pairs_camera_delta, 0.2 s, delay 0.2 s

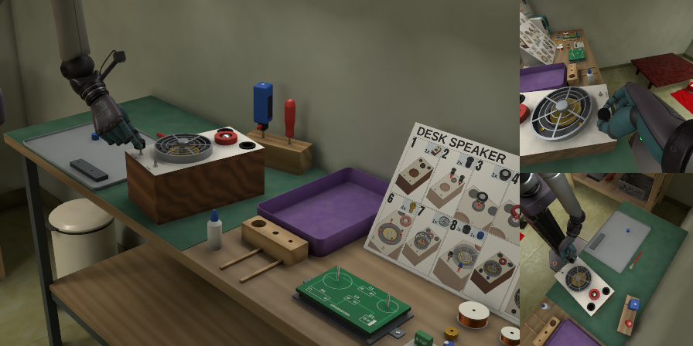R -291 -75 1683, 59 69 42, 15 42 -90, 12, tips 15 28 124, 15 65 125, 7 44 64, -10 42 57, -22 41 53. Base. Camera 821, 1 -90 -43

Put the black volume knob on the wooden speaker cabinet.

position x=+1 y=+4 z=+5 grip=-12 thumb thumb_x=+1 thumb_y=+8 thumb_z=-2 index index_x=+1 index_y=-8 index_z=-2 middle middle_x=+0 middle_y=+0 middle_z=+0 ring ring_x=+1 ring_y=+0 ring_z=+0 little little_x=+0 little_y=+0 little_z=+0 | base forward=+0 left=+0 turn_left=+0.0
